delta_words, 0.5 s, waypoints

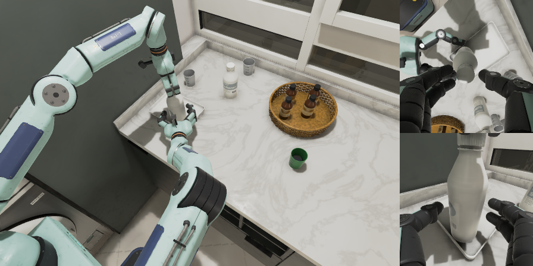R -181 829 699, -14 27 95, 99 -1 14, 86, tips 0 -57 176, 15 52 178, -15 52 178. L -187 697 727, 3 100 3, -34 -2 94, 47, tips 0 36 177, 15 -34 178, -15 -34 178. Camera 934, -8 82 57, 100 10 0

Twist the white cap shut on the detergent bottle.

R right 10 up 16 near 66 tipnear 3 close 2t500502500i500500500m500500500 L left 12 up 53 near 17 tipaway 7 tipright 5 close 1t500500500i500501500m500500500
